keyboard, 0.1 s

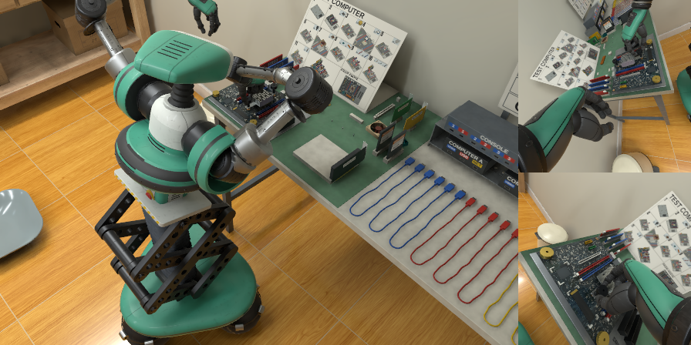R -46 1047 1299, 0 100 0, 41 0 91, 7, tips 15 33 124, 15 65 125, 7 44 63, -10 42 57, -22 42 51. L -199 940 1565, 1 100 1, -94 0 34, 13, tips 15 -33 125, 24 -61 126, 7 -61 126, -10 -41 66, -21 -39 59. Base. Camera 1964, -1 74 67, 100 1 0

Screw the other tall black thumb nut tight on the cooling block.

R> w1 e12 x7
